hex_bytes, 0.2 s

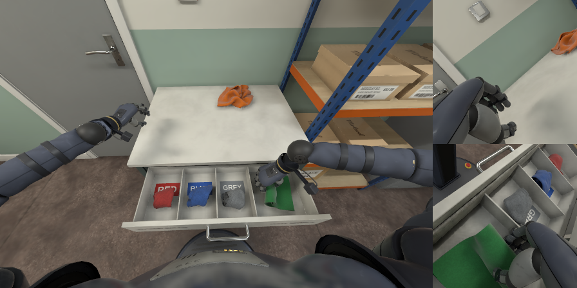R 222 573 226, 34 94 5, -93 34 -15, 33, tips 15 23 125, 21 71 125, 4 71 125, -12 71 121, -27 73 109. L -316 435 485, 17 82 55, -24 58 -78, 27, tips 15 -26 125, 21 -67 126, 4 -68 125, -12 -68 121, -27 -70 109. Base. Head -5 52. Camera 1310, 0 79 62, 100 0 0

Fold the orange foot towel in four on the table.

8007D1780800800800A8F800800800800800800800800800800800800800800800800800800800800800B96800800800800800800800800800800800800800800800800800800800800
